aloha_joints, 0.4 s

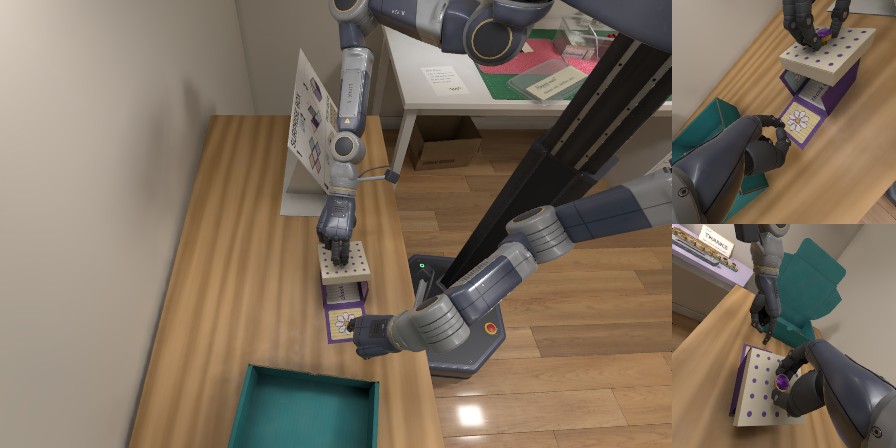R joints 71 78 -134 101 -8 -2 82, 432 -194 109, 13 22 -97, 79 57 24, 19, tips 15 29 124, 23 63 125, 6 63 125, -10 43 56, -22 41 51. L joints -51 36 52 68 -7 -78 -52, 493 -9 59, -15 15 -98, -57 80 21, 0, tips 33 -78 95, 29 -110 121, 5 -41 64, -10 -38 59, -22 -38 54. Torso joints 669. Base. Camera 724 74 788, -40 -41 -82, -76 65 5
[-0.888, 0.625, 0.907, 1.186, -0.118, -1.353, -0.900, 0.00, 0.033, -0.078, 0.095, 0.029, -0.110, 0.121, 0.005, -0.041, 0.064, -0.010, -0.038, 0.059, -0.022, -0.038, 0.054, 1.239, 1.364, -2.332, 1.766, -0.142, -0.026, 1.426, 0.19, 0.015, 0.029, 0.124, 0.023, 0.063, 0.125, 0.006, 0.063, 0.125, -0.010, 0.043, 0.056, -0.022, 0.041, 0.051, 0.669, 0.000, 0.000, 0.000]

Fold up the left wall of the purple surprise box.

[-0.883, 0.673, 0.918, 1.136, -0.304, -1.348, -0.703, 0.00, 0.033, -0.078, 0.095, 0.029, -0.110, 0.122, 0.006, -0.040, 0.065, -0.010, -0.038, 0.059, -0.022, -0.038, 0.054, 1.232, 1.354, -2.337, 1.754, -0.144, -0.031, 1.423, 0.04, 0.016, 0.042, 0.120, 0.023, 0.056, 0.123, 0.006, 0.057, 0.123, -0.010, 0.043, 0.056, -0.021, 0.041, 0.051, 0.668, 0.000, 0.000, 0.000]
